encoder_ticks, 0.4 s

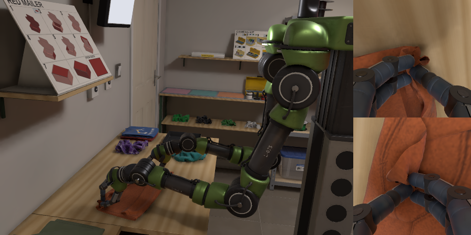R joints -5 -7 110 5 -35 161, 580 -188 41, 49 -9 -87, -84 -31 -44, 0, tips 0 -8 145, 12 4 147, -12 4 147. L joints -12 11 87 18 -31 153, 688 79 34, 49 -9 -87, 77 -41 48, 0, tips 0 6 146, 12 -6 146, -12 -6 147. Torso joints 582. Base. Camera 266 1129 678, 14 -95 -27, -99 -16 4
1986,1963,3299,2100,1650,3879,0,0,-8,145,12,4,147,-12,4,147,1915,2172,3041,2248,1700,3792,0,0,6,146,12,-6,146,-12,-6,147,582,0,0,2048

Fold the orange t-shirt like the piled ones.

1987,1970,3303,2100,1616,3884,0,0,-10,143,12,9,145,-12,10,145,1915,2181,3042,2228,1665,3812,0,0,9,143,12,-11,144,-12,-10,145,582,0,0,2048
